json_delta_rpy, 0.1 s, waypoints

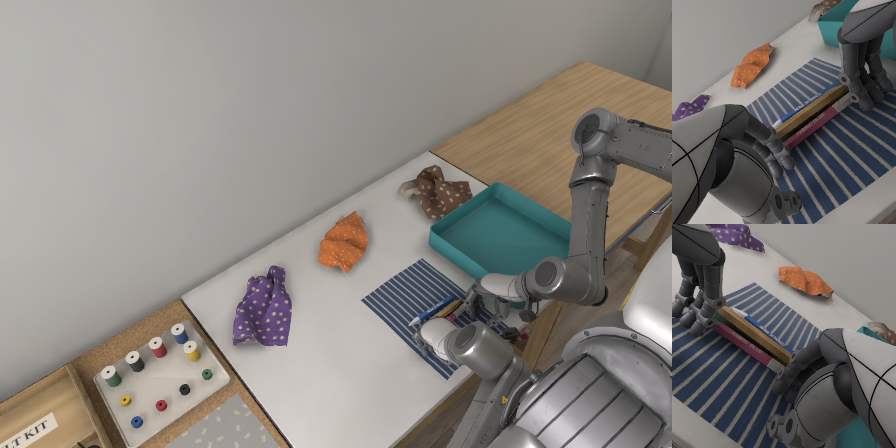R 387 -86 822, 1 9 -100, 99 10 2, 22, tips 16 32 134, 25 70 135, 6 71 135, -11 72 132. L 383 55 823, 1 -9 -100, -99 10 -2, 25, tips 15 -32 134, 25 -73 136, 7 -73 135, -11 -72 132. Base. Camera 46 549 1783, 58 -41 -70, -62 -79 -5

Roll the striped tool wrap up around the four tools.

{"right": {"position": {"x": -3.8, "y": -0.1, "z": 0.3}, "rotation": {"roll": 0.0, "pitch": -0.9, "yaw": 0.0}, "grip": 0.40, "thumb": {"thumb_x": -2.1, "thumb_y": -9.5, "thumb_z": 0.2}, "index": {"index_x": -0.1, "index_y": 9.2, "index_z": 0.9}, "middle": {"middle_x": 0.0, "middle_y": 8.9, "middle_z": 0.7}, "ring": {"ring_x": 0.0, "ring_y": 7.6, "ring_z": -0.3}}, "left": {"position": {"x": -2.8, "y": -0.1, "z": -0.7}, "rotation": {"roll": 0.0, "pitch": -0.9, "yaw": 0.0}, "grip": 0.40, "thumb": {"thumb_x": -1.1, "thumb_y": 9.7, "thumb_z": -0.1}, "index": {"index_x": 0.4, "index_y": -7.2, "index_z": -0.1}, "middle": {"middle_x": 0.0, "middle_y": -6.0, "middle_z": 0.3}, "ring": {"ring_x": 0.0, "ring_y": -8.0, "ring_z": 0.0}}, "base": {"forward": 0.4, "left": 0.5, "turn_left": 0.0}}
